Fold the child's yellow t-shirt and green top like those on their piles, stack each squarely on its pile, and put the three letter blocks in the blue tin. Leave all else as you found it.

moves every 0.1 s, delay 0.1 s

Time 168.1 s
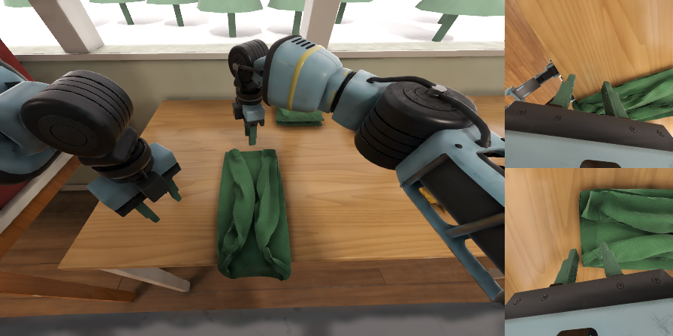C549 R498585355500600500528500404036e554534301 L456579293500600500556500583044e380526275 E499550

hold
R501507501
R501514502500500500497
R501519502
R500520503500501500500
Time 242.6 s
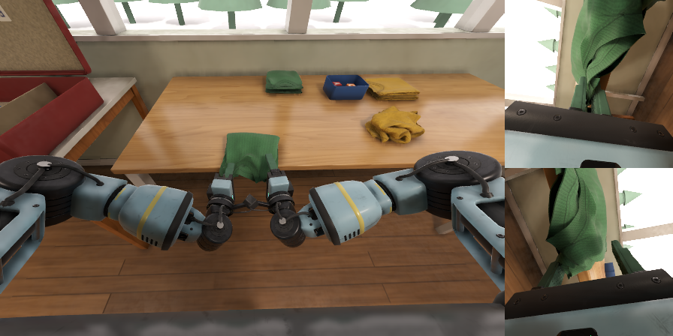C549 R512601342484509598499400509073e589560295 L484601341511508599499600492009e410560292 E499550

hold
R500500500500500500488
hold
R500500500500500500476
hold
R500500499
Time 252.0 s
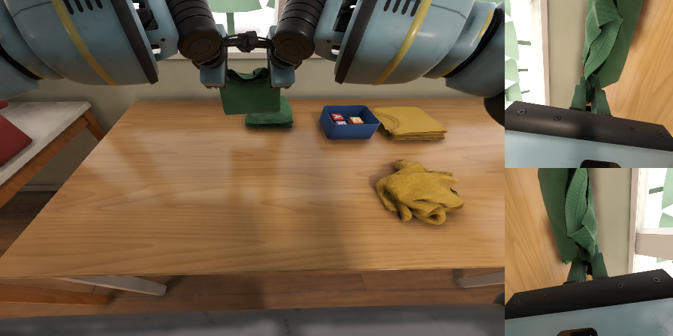C549 R511548378487564575489423563010e585516298 L483548377509565576493576436009e415515295 E499550

B555479501
B550481500
B544483500
B538485501
B532488501
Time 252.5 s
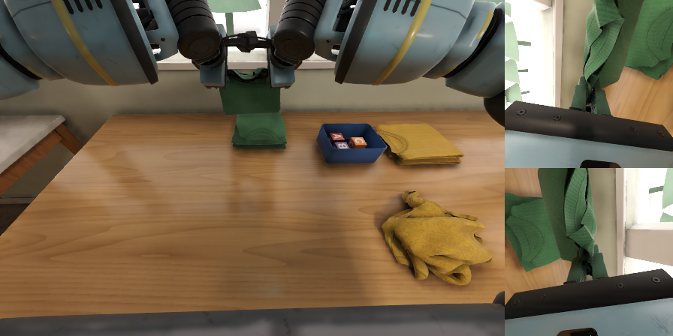C549 R511548378487564575489424564010e585516297 L483548377509565576493576436009e414515293 E499550

B524491500
B517494500
B509496500
hold
hold
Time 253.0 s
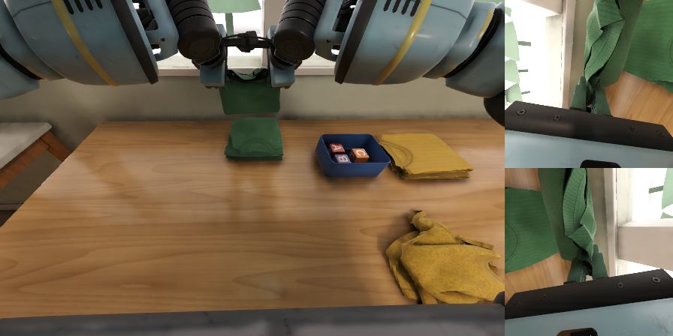C549 R511548378487564575489424564010e584516295 L483548377509565576493576436009e414515291 E499550

hold
hold
hold
hold
hold
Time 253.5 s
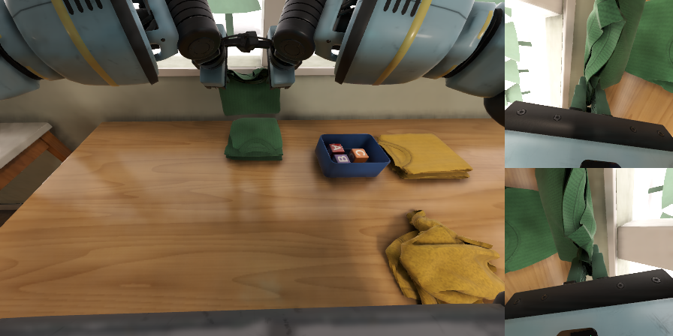C549 R511548378487564576489423563010e584516295 L483548377509565576493576436009e414515292 E499550

hold
hold
hold
hold
hold
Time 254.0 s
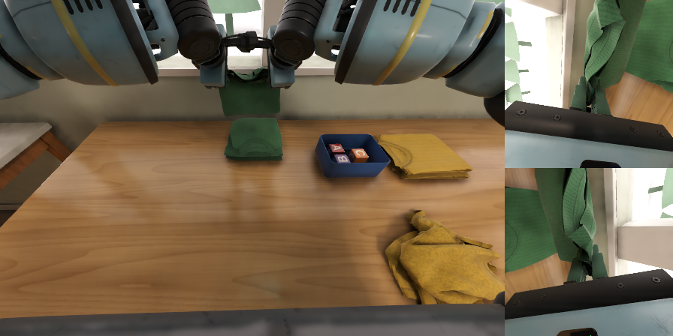C549 R511548378487564576489423563010e584516295 L483548377509565576493576436009e414515292 E499550

hold
hold
hold
hold
hold
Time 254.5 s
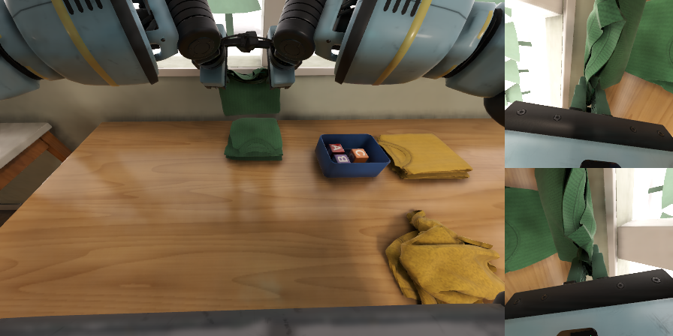C549 R511548378487564576489423563010e584516295 L483548377509565576493576436009e414515292 E499550

hold
hold
hold
hold
hold
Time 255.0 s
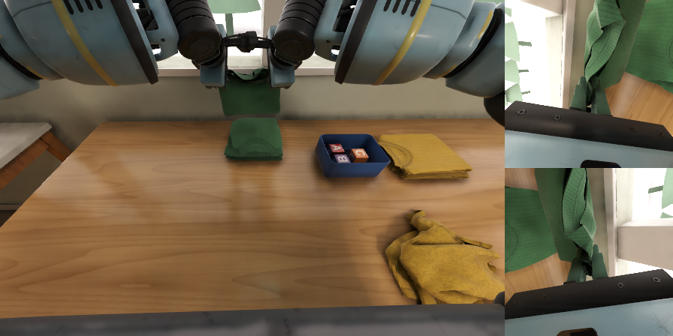C549 R511548378487564576489423563010e584516295 L483548377509565576493576436009e414515292 E499550

hold
hold
hold
R502502512501500500500 L501502513502500500500
R503504524503501500500 L503504525503501500500
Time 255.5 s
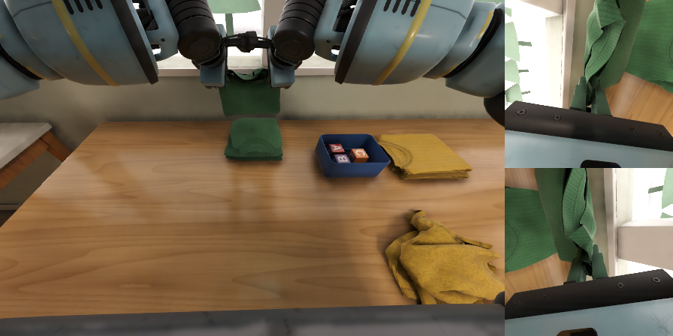C549 R511548378487564576489423563010e584517296 L483548377509564576493577436009e415516292 E499550

R503506528504501501500 L504507529503501500500
R503506525504500501500 L502507526504500499500
R503507520504500500500 L502507520504500499500
R503508515504501500500 L502508516504500500500
R502509511503501500500 L501509511504500500500
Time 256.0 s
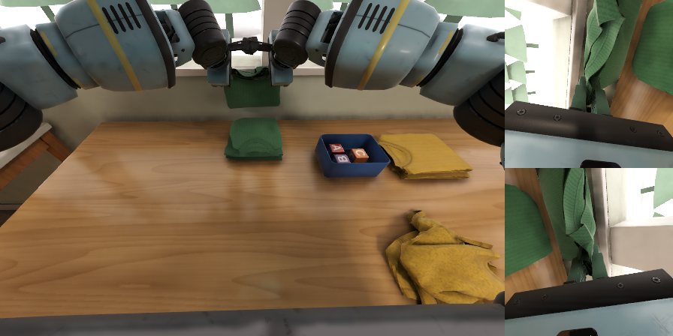C549 R513552391487559580491419558010e579522298 L485551391510559580493581441009e422522296 E499550

R501510507503500501500 L501510507503501500500
R501511503503500501500 L500511503503501500500
R501512500502500500500e504504500 L501512501e498504499
R501514499502500500500e504504500 L500514499502499500500e498505500
R501515497502500500500 L500515498503499500500e496506501
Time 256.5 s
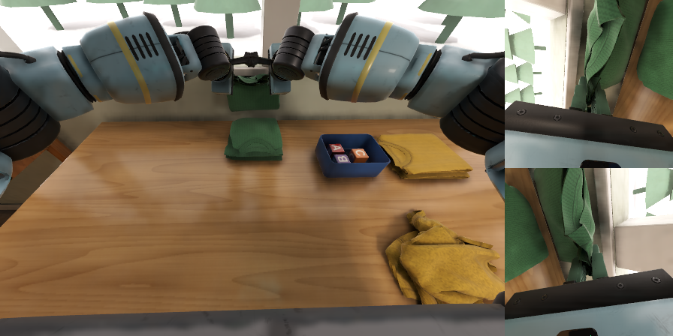C549 R513557394487555583492416554010e580525298 L485557394511555583493584445009e421525296 E499550

R501517494503500500500 L501517494503500499500
R501516491503500500500 L501516491503500499500
R501516486503500501500 L501516486503500500500
R501517482503500501500 L501517482503500500500
R502517480503500500500 L501516480503500500500
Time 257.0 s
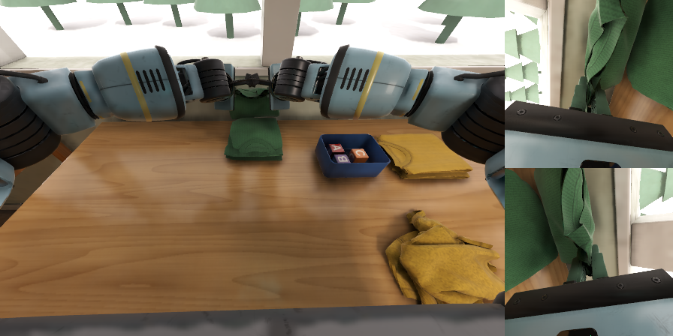C549 R514567389486550586493413549010e586531298 L486567388511550586494587451009e416530296 E499550

R501517479503500500500 L501517479503500500500
R501517480503500500500e511508497 L500517480
R501518480503500500500e508508498 L501517480502500499500
R501518480 L501518480503500499500
R501518479502500500500 L501518479503500500500
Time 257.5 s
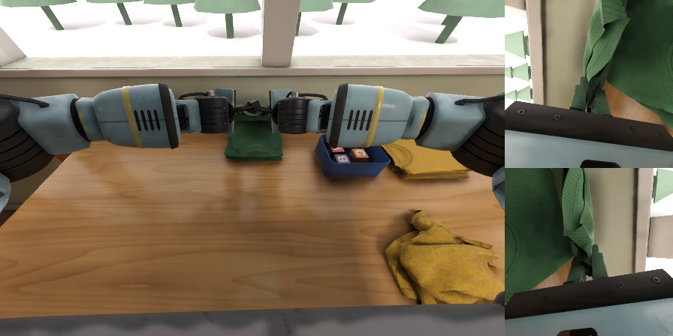C549 R514575379486545588493411545010e591535297 L486575378512546588494589455009e412535295 E499550

R501516480502500500500 L501516480e497508499
R501515481502500500500 L501515482502500500500e497506499
R501513483502500500500 L501514483
R501513484 L501513484501500500500
R501510485501500500500 L501509485502500500500
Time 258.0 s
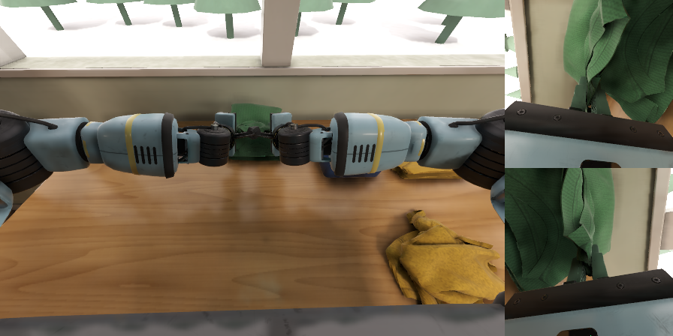C549 R515584367486542590493409541010e595542295 L486584367512542590495591458009e409541294 E499550

R501509487501500500500 L501509487
R500506492 L501506492
R500506496499500500500
hold
hold
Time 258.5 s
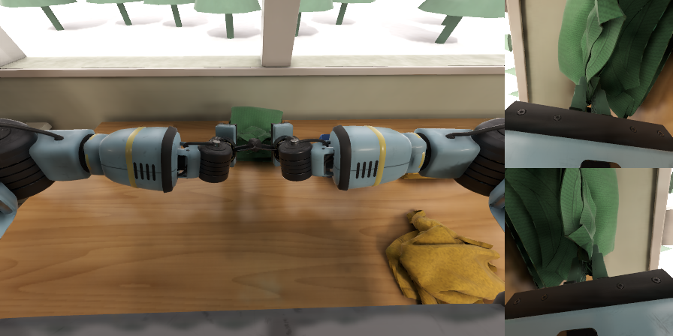C549 R515586363486539591494408539010e596544295 L487587362512540591495592460009e408543294 E499550

hold
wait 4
R499502498498500499500 L499499499
R499501497 L499498499499500500500
R499501498498499499500 L499499499499499500500
R499501500498498500500 L500500499500498500500
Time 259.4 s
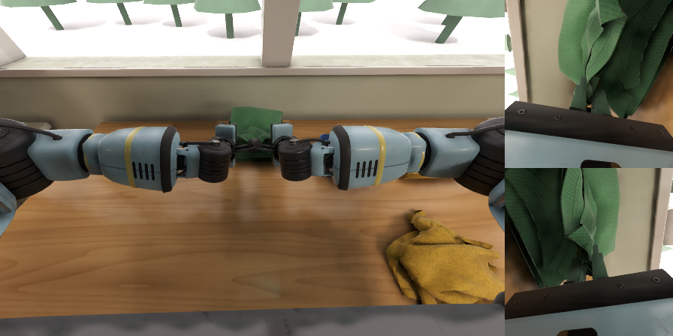C549 R515586362487541590493409540010e596543295 L487587362512541590495591459009e408543294 E499550

R499502501499497500500 L500500499500497500500
R499501501500496500500 L500500498500496500500
R499501502500495500500 L500500498499495500500
R500501503499495500500 L500500498499495500500
R500501503 L500500498
